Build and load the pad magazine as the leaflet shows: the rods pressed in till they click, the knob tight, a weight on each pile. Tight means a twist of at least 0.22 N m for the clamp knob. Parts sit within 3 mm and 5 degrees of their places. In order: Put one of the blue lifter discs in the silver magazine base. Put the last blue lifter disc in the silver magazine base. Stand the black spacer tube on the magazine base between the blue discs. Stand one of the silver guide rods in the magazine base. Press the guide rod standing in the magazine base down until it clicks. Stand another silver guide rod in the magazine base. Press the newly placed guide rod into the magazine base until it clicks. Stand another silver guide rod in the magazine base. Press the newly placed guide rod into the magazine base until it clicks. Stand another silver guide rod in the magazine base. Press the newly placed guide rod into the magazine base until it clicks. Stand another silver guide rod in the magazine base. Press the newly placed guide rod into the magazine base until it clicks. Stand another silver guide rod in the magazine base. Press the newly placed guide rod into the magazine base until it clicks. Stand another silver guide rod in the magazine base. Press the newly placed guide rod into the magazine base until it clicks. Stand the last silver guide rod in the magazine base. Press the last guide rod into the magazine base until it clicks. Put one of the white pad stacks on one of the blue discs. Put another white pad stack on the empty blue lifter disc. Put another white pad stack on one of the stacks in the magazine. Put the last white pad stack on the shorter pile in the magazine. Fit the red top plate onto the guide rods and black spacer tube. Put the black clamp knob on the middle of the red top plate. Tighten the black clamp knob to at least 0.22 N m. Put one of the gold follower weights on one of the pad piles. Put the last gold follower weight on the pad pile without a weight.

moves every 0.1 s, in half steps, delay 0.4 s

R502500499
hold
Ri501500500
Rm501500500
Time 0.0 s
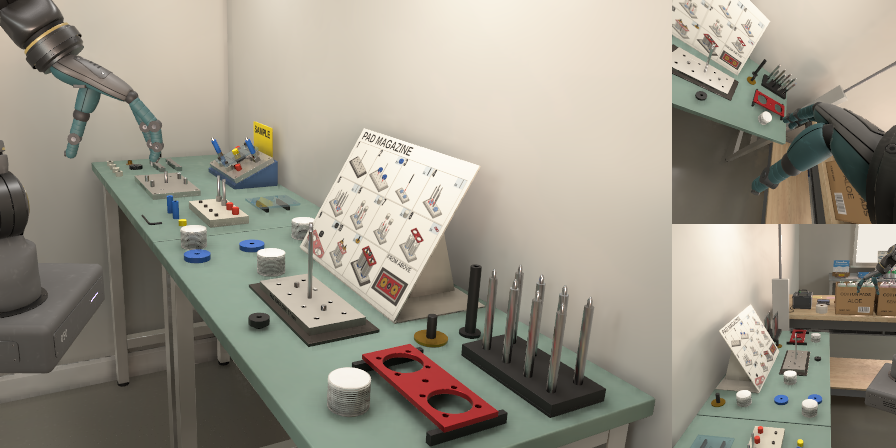C517 R437537451500600500600500504081t513490603i520589604m505590605e364505507

Ri502500500m502500500
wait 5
B501498502
B505491507
B511482514
B517472521
B522464528
B527457534
B531452539
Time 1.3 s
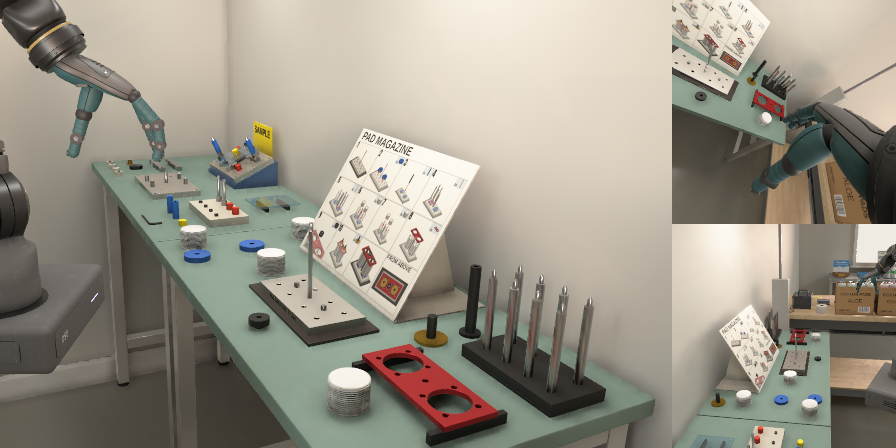C517 R438536451500600500600500505081t513490603i520589604m505590605e365505506

B535447542
B537443545
B539440547
B539439548
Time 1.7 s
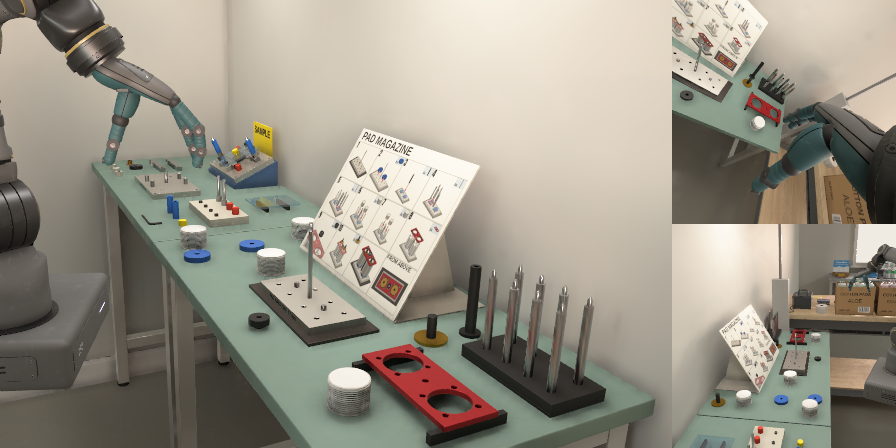C517 R453536443500600500599500514081t513490603i520589604m505590605e374505494

B539440548
B537443546
B535447543
B531451539
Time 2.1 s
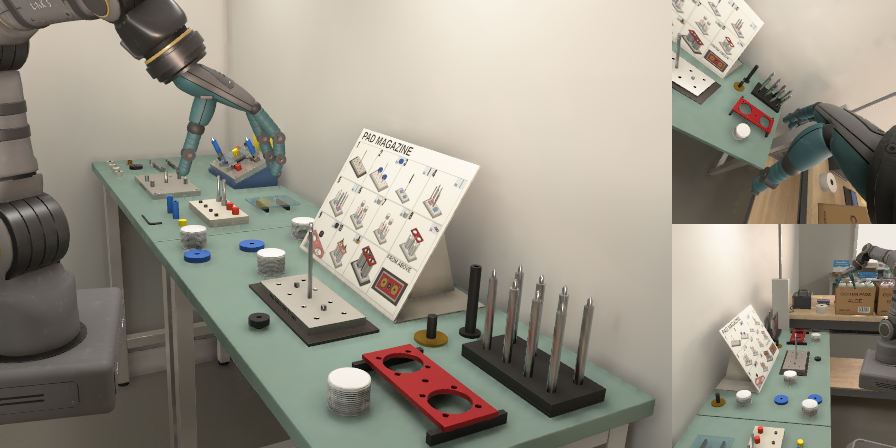C517 R477537433500600500596500526081t513490603i520589604m505590605e391505474

B527457534
B522465527
B517473521
B511482514
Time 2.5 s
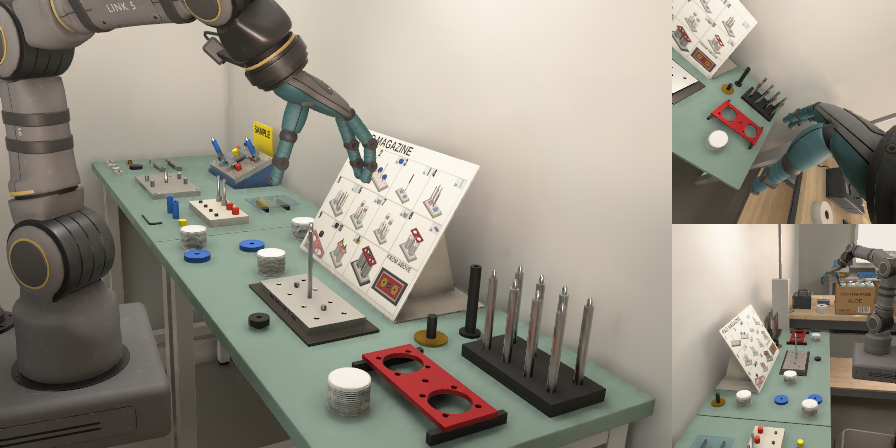C517 R502537428500600500592500539081t513490603i520589604m505590605e412505457

B505491507
hold
hold
hold
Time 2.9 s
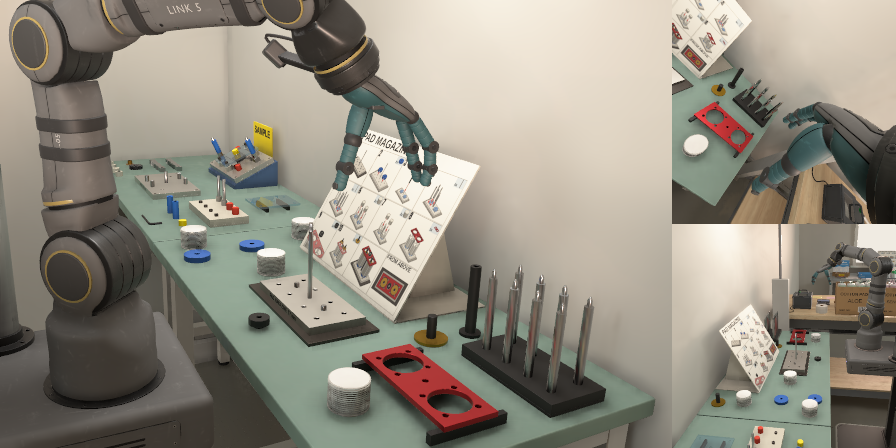C517 R517537426500600500589500545081t513490603i520589604m505590605e426505447

hold
R502506520500498500500t500501500i500496501m500498500
R500514546500496500500t500504501i500492501m500495500
R498526581500494500500t500504501
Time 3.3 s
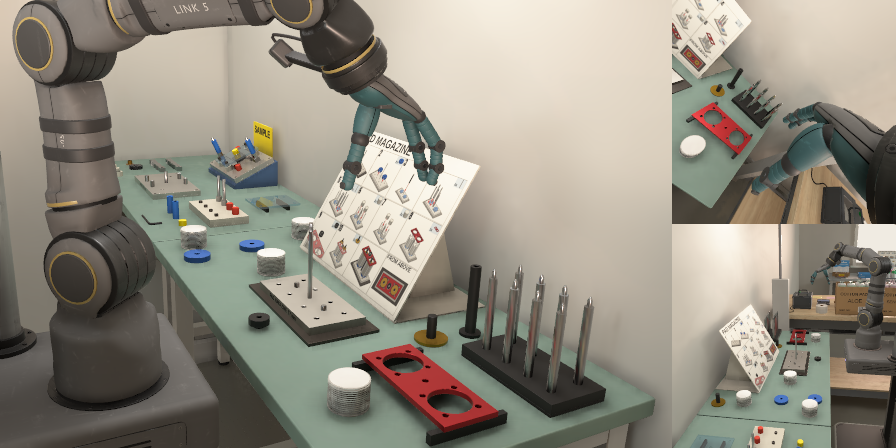C517 R518537426500600500589500546081t513490603i520589604m505590605e428505446

R496534607500492500500t500508501i500495500m500495500
R494540624500492500500m500495500
R494542633500490500500m500495500
R494542635500490500500t500508501i500495500m500496500
R495542637500490500500t500501500i500499500m500498500
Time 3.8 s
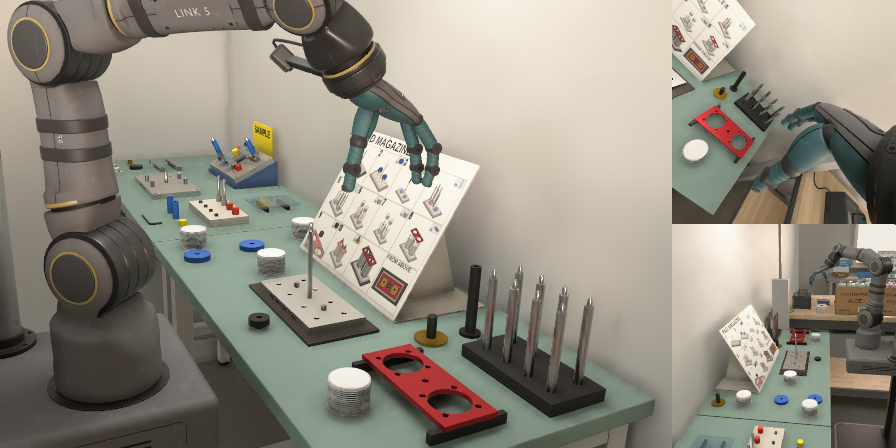C517 R518538432500600500588500547079t513492604i520582605m505586605e425506447

R495542637500490500500t500499500i500501500
R495544637500490500500
R494544635502490499500i500501500
R494544635503490501500
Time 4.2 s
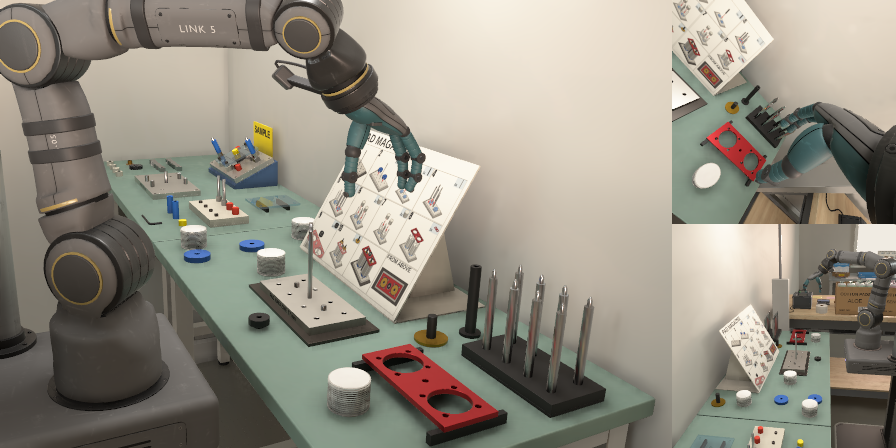C517 R517545453500600500586500552067t513500605i520579605m505580605e419507449

R492544636503490501500
R492544636500490500500
R486544635500488500500e534496513
R479544634502488499500e537496514
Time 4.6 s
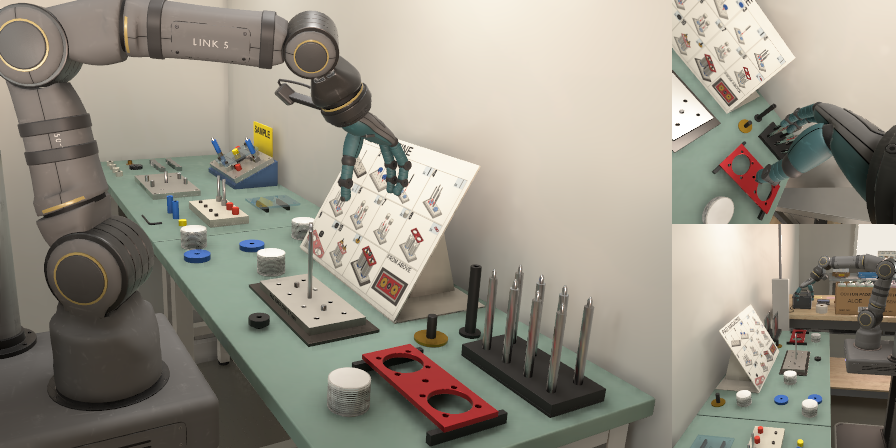C517 R516552475500600499583500556068t513499605i520580605m505580605e418507449

R468544631502488499500
R460544628502490499500
R451546624502490499500
R442546620503490501500
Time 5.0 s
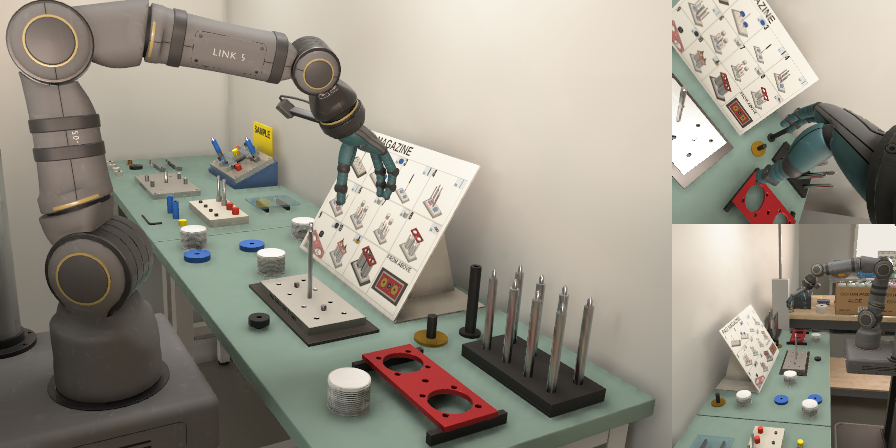C517 R514560497500600499579501561068t513499605i520579605m505580605e423506450

R433546616503488501500
R424544612503488501500
R416544605502488499500
R407544598502488499500
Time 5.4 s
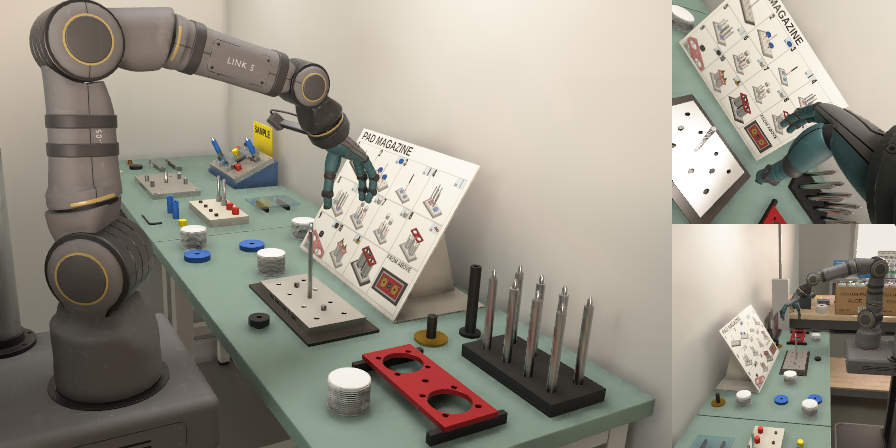C517 R508567518500600499575501566068t513499605i520579605m505580605e430505452

R402544592502490499500
R397544587503490501500
R394544585503490501500
R393544583500490500500
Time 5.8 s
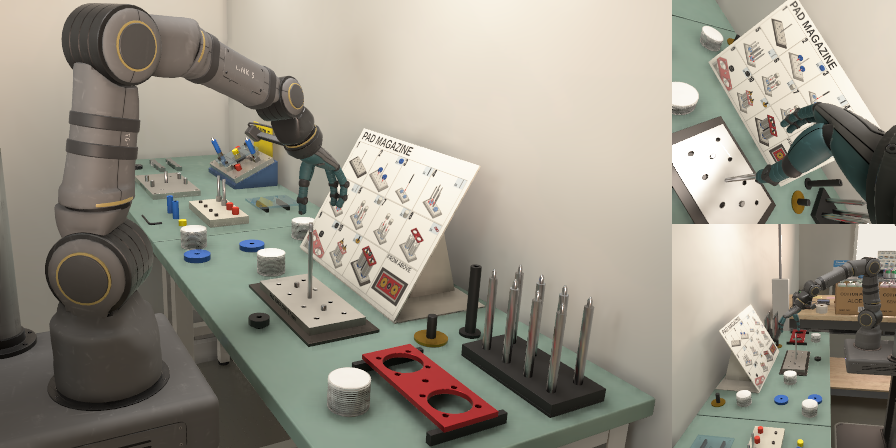C517 R496575537500600499571501570068t513499605i520579605m505580605e440506453

R392542581500490500500
R392542581500490500500
R393542580503490501500
R392542581503490501500e511546587
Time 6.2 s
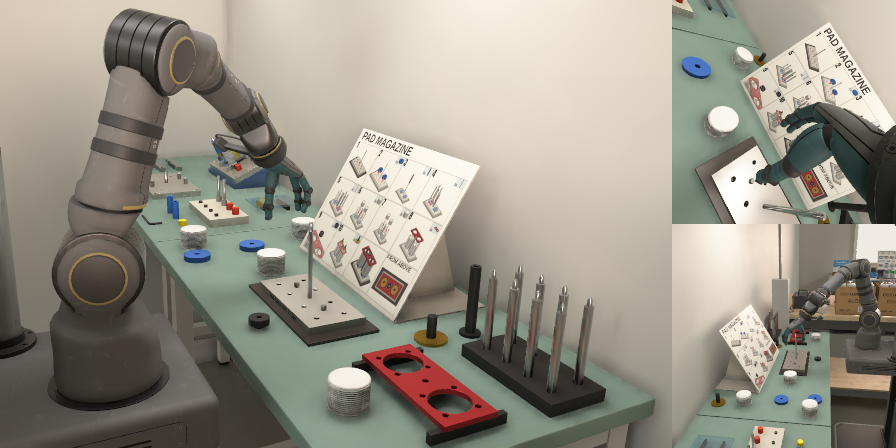C517 R479582552500600500567500575068t513499605i520579605m505580605e449508458

R392542581502490499500
R392544579500490500500
R394544578500490500500
R400546572501490502500
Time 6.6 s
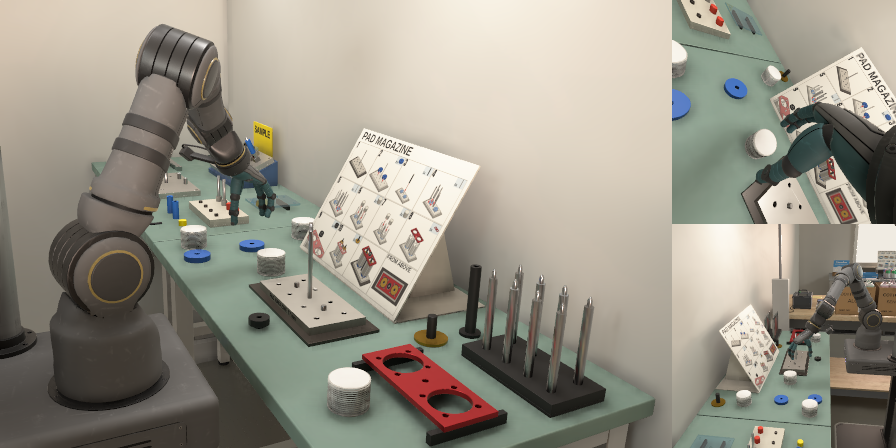C517 R461589566500600499562501578068t513499605i520579605m505580605e453514471

R425550554503492501500
R453552535503492501500
R479538516
hold
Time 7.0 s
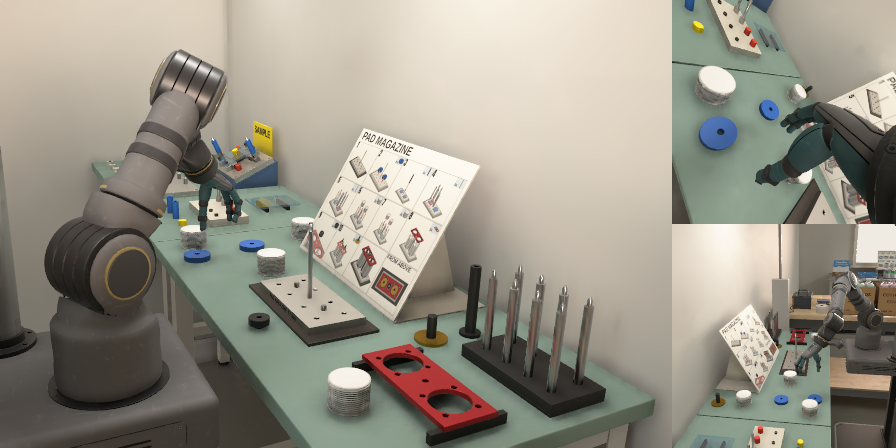C517 R444596579500600499558501582068t513499605i520579605m505580605e453523486

hold
R502500499
hold
hold
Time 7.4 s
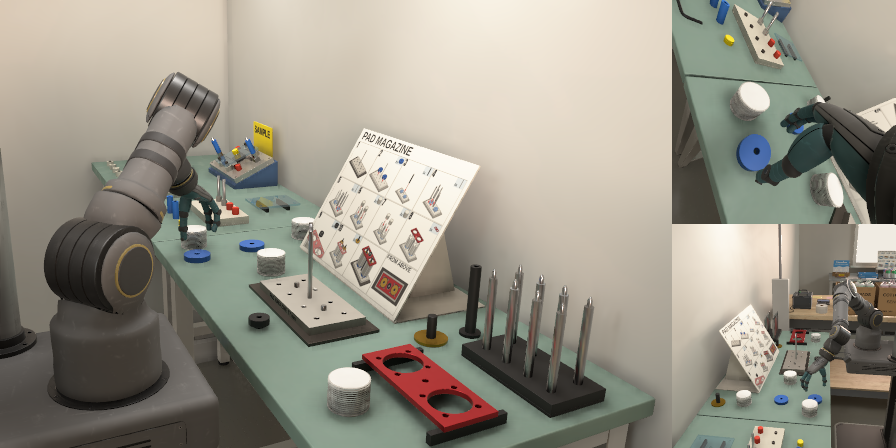C517 R433605587500600499554501584068t513499605i520579605m505580605e449530495

hold
hold
R504498498
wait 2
R501510497
R501524497500502500500
R499538498
R500546500
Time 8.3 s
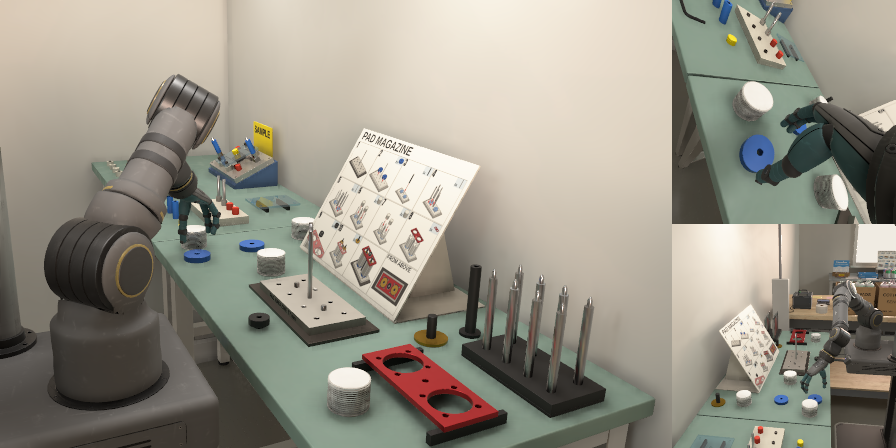C517 R433606587500600500554500584068t513499605i520579605m505580605e449530495

R500546500e501522515
R502540499e503520514
R504526498e503514510
Re500506504
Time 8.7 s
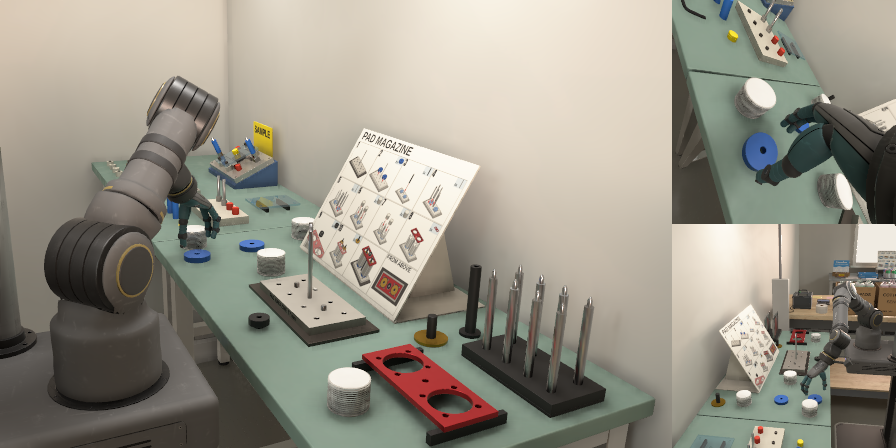C517 R433609587500600500555500584068t513499605i520579605m505580605e449531496

hold
hold
hold
Rt500503500i500495500m500495500
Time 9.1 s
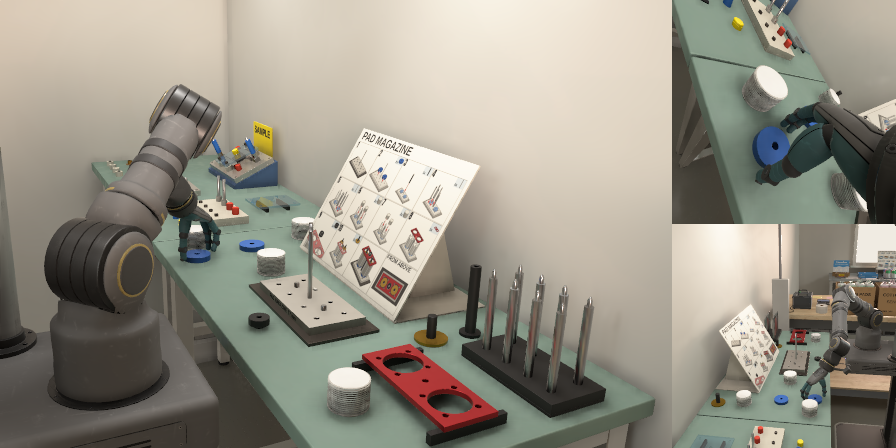C517 R433616587500600500555500584068t513499605i520579605m505580605e449535498

hold
Rt500503500i500495500m500495500
Rt500503500i500495500m500495500
Rt500503500i500495500m500495500
Rt500503500i500495500m500495500
Rt500503500i500495500m500495500
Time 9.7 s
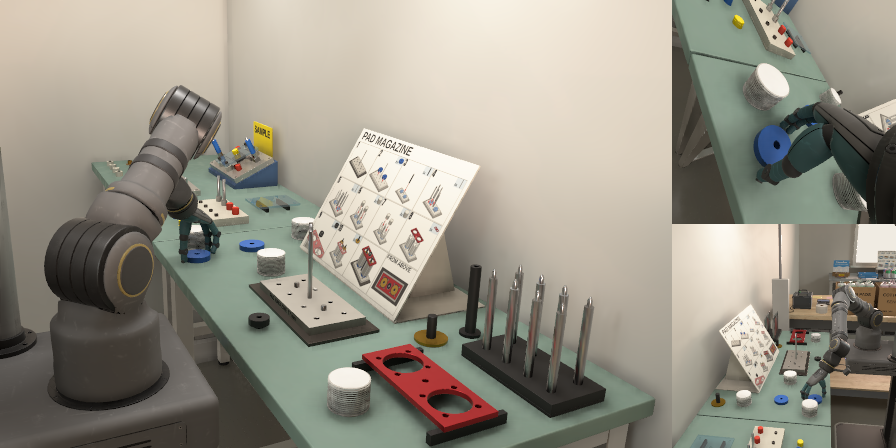C517 R433616587500600500555500584063t513501605i520576605m505576605e449535498

Rt500503500i500495500m500495500
Rt500503500i500495500m500495500
Rt500498500i500501500m500495500
Rt500500499i500499500m500499500
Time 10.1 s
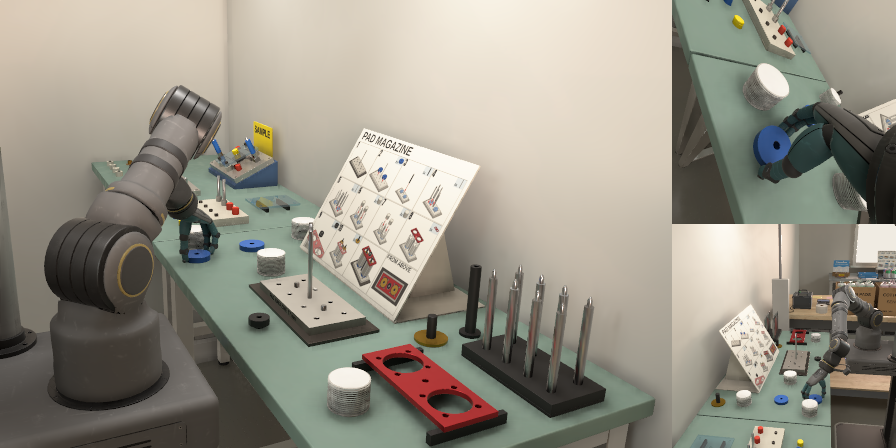C517 R433616587500600500555500584054t513504605i520570605m505571605e449535498

Rt500506500i500498500m500499500
Rt500511500i500495500m500498499
Rt500512500m500496499
Ri500495500
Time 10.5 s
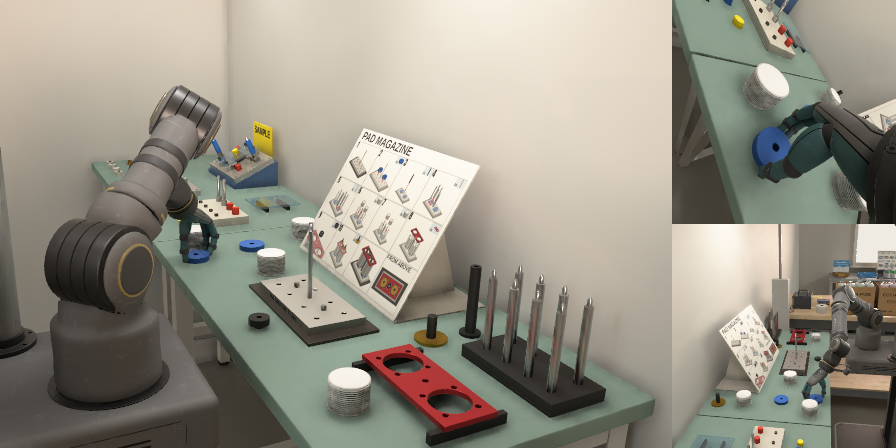C517 R433616587500600500555500584050t513504605i520568605m505565605e449535498

Rt501512500i499493499m500493499
hold
hold
R501480497500502500500
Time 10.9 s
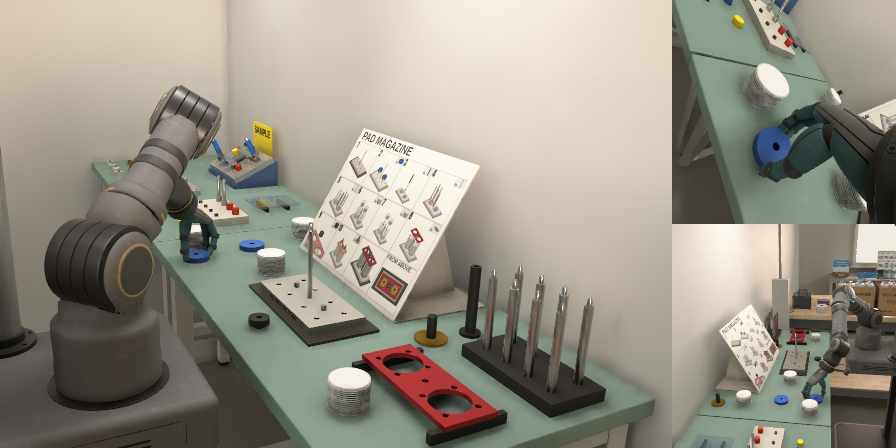C517 R433616587500600500555500584048t512506605i520567606m505566605e449535498

R505464493500504500500
R522456465500508500500
R544462435500512500500
R560472409500514500500
R571478396500516500500e516432421
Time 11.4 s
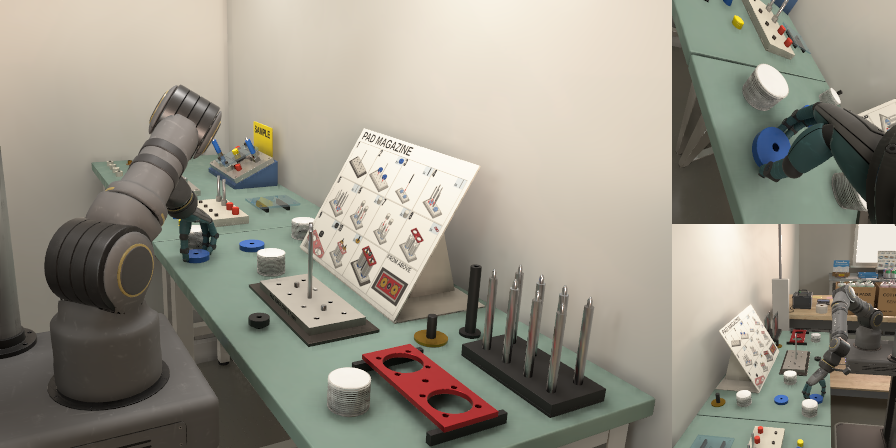C517 R433615587500600500555500583048t513506605i520566605m505565605e449534498

R576480393500518500500e512436416
R581482393500518500500
R589482400497518499500
R595482406497518499500
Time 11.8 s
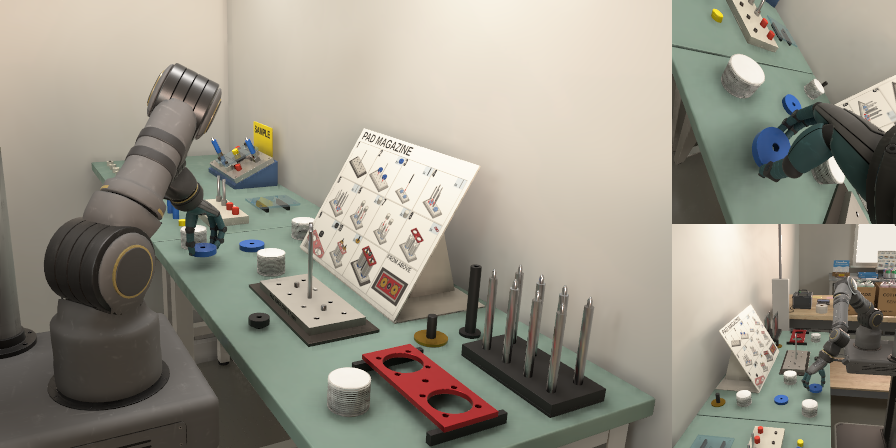C517 R440609577500600500560500580047t513506605i520566605m505565605e450526491

R603482417497520499500
R609482423498520501500
R616482433498518501500
R620482440500518500500
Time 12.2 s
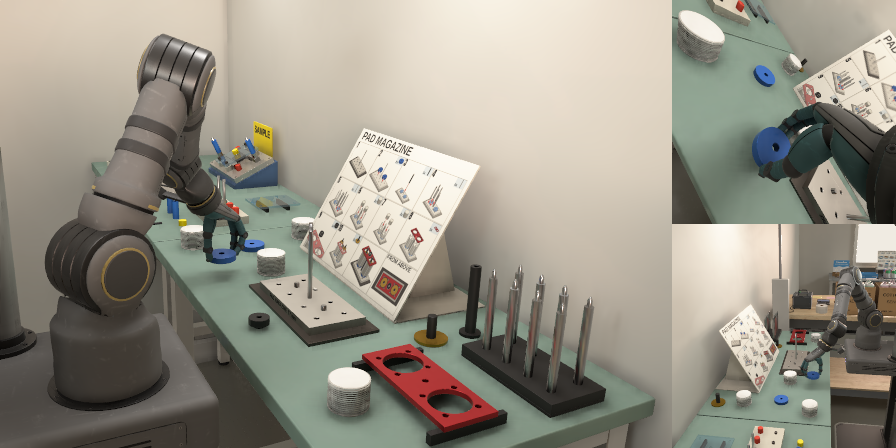C517 R453606560500600501568499574047t513506605i520566605m505565605e451516477

R619484447500518500500
R612490451500518500500
R586508462500516500500
R556524474500512500500
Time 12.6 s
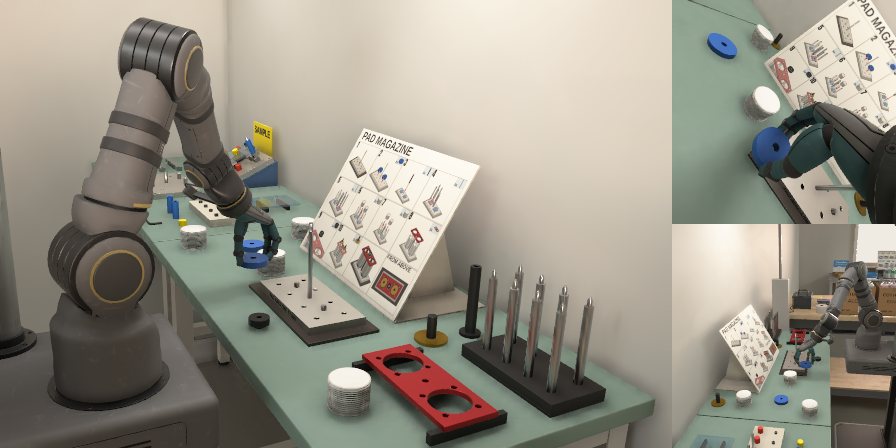C517 R470603548500600500575500566047t513506605i520566605m505565605e449511466

R527526487
hold
hold
R502500499
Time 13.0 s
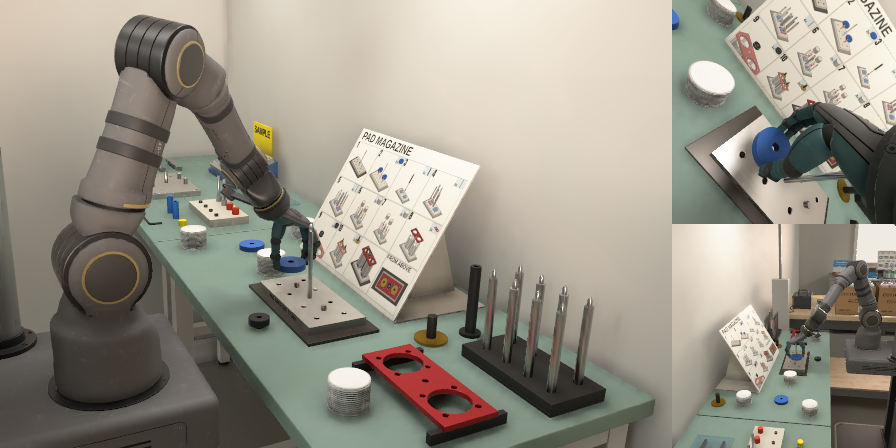C517 R487603541500600500581500558047t513506605i520566605m505565605e450509462

hold
hold
R500500500
R499504503499500498500
R499512503
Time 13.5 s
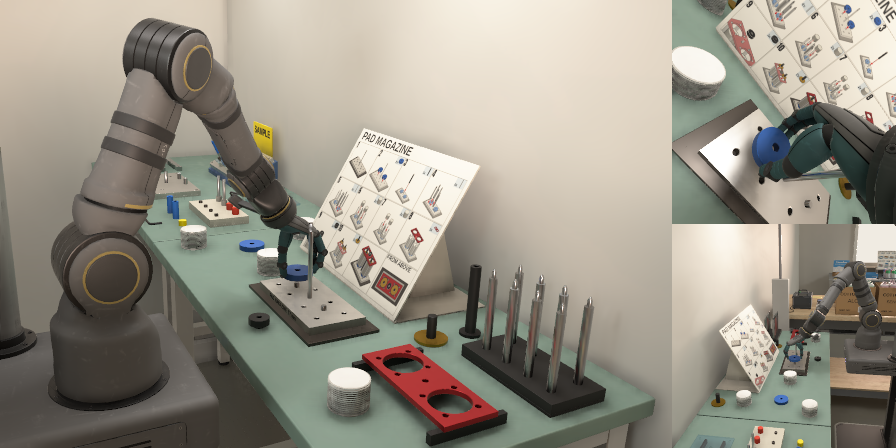C517 R489606540500600500582500557047t513505605i520566605m505565605e452510463

R501522502
R502528499
R499530498
R499522498
hold
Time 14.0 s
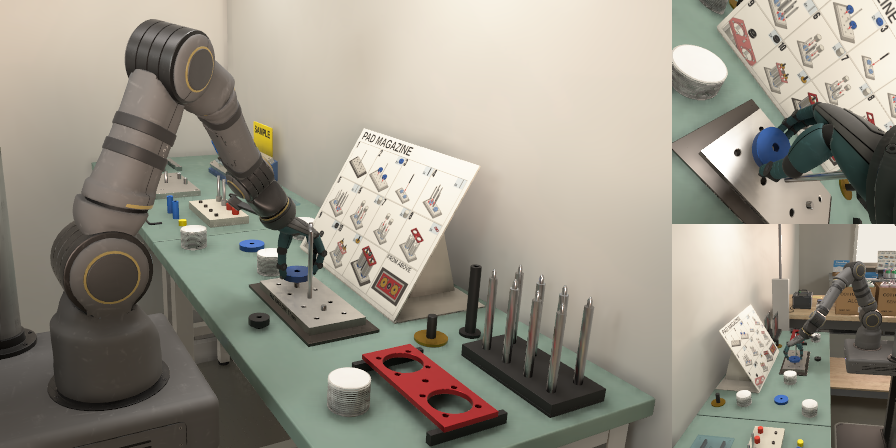C517 R489607540500600500582500557047t513505605i520566605m505565605e452511464

hold
hold
Rt501510500i500496500m500496499
R502500499500502500500t500503500i500499500m500499500
